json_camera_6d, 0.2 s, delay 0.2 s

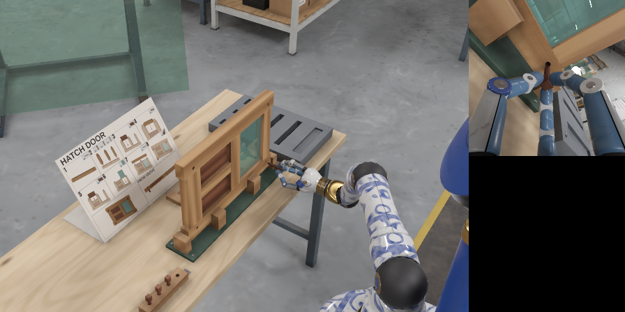R 161 44 1951, -82 -35 45, 49 -84 24, 11, tips 0 -14 146, 11 6 145, -13 7 146. Base. Camera 1286, 0 -78 -63
{"arm": {"position": [0.161, 0.044, 1.951], "rotation": [-0.298, -0.414, -0.860, 0.486, -0.842, 0.237], "gripper": 0.011, "thumb": [0.000, -0.014, 0.146], "index": [0.011, 0.006, 0.145], "middle": [-0.013, 0.007, 0.146]}, "base": [0.000, 0.000, 0.000]}

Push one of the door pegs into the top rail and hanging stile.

{"arm": {"position": [0.146, 0.037, 1.959], "rotation": [-0.303, -0.414, -0.858, 0.491, -0.840, 0.232], "gripper": 0.000, "thumb": [-0.001, -0.004, 0.141], "index": [0.005, 0.002, 0.142], "middle": [-0.001, -0.004, 0.138]}, "base": [0.000, 0.000, 0.000]}
